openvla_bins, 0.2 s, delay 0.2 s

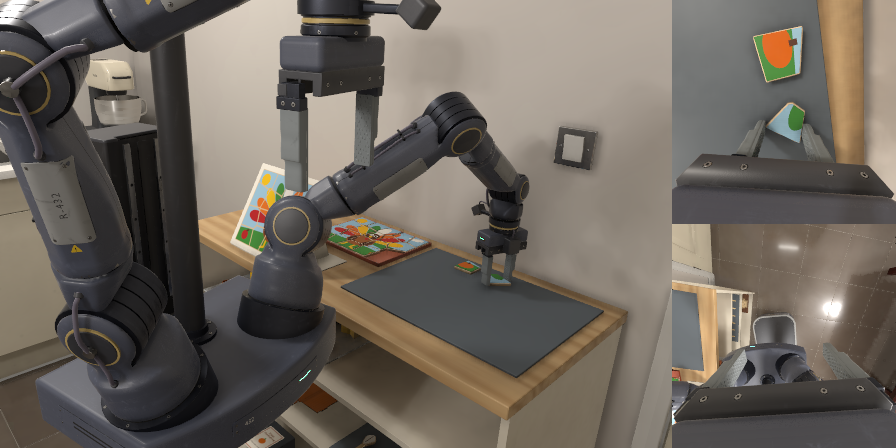R -3 -59 541, -2 94 35, -55 28 -79, 110. L 382 127 1296, -2 94 34, 92 -12 37, 52. Base. Camera 587, 2 -94 -35

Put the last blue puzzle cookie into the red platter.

128 128 128 128 128 128 255 125 119 127 127 124 127 112 128 128 128
